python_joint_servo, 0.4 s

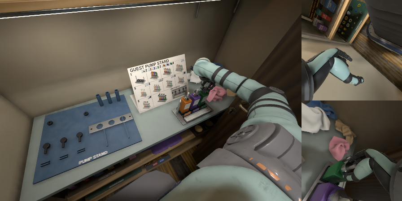R joints 17 73 -18 82 82 -122 150, 371 -633 982, -1 0 -100, -30 -96 0, 33, tips 13 16 105, 20 61 105, 5 62 106. L joints -38 8 -3 86 10 -45 1, 24 325 611, -48 23 -85, -86 5 50, 39, tips 13 -4 104, 12 -75 105, 6 -36 62. Torso joints 352. Base. Head -31 46. Camera 76 -44 1482, 57 -36 -74, -52 -85 2
right.servo_j([0.305, 1.276, -0.313, 1.432, 1.426, -2.122, 2.623])
right.gripper.move(0.033)
right.move_thumb(0.013, 0.016, 0.105)
right.move_index(0.020, 0.061, 0.105)
right.move_middle(0.005, 0.062, 0.106)
left.servo_j([-0.664, 0.133, -0.060, 1.496, 0.173, -0.780, 0.014])
left.gripper.move(0.039)
left.move_thumb(0.013, -0.004, 0.104)
left.move_index(0.012, -0.075, 0.105)
left.move_middle(0.006, -0.036, 0.062)
torso.move(0.352)
base.move(0.000, 0.000, 0.000)
head.move(-0.548, 0.803)

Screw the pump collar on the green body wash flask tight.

right.servo_j([-0.093, 1.438, -0.109, 1.630, 1.159, -1.323, 1.705])
right.gripper.move(0.044)
right.move_thumb(0.013, 0.012, 0.105)
right.move_index(0.020, 0.067, 0.105)
right.move_middle(0.005, 0.068, 0.106)
left.servo_j([-0.664, 0.133, -0.060, 1.496, 0.174, -0.781, 0.014])
